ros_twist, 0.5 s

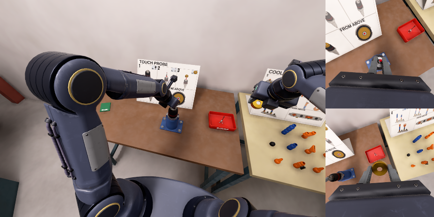R 456 -294 358, 46 -11 -88, -29 -96 -3, 45. L 521 39 212, 44 -32 -84, -58 -82 0, 12. Base. Head 10 50. Camera 48 13 743, 63 12 -77, 18 -98 0

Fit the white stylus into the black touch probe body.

right_twist: {linear: {x: 0.000, y: 0.001, z: 0.000}, angular: {x: 0.00, y: 0.00, z: 0.00}}
right_gripper: {position: 0.034}
left_twist: {linear: {x: 0.000, y: 0.002, z: -0.008}, angular: {x: 0.00, y: 0.00, z: 0.00}}
left_gripper: {position: 0.000}
cmd_vel: {linear: {x: 0.000, y: 0.000}, angular: {z: 0.000}}
head: {pan: 0.00, tilt: 0.00}
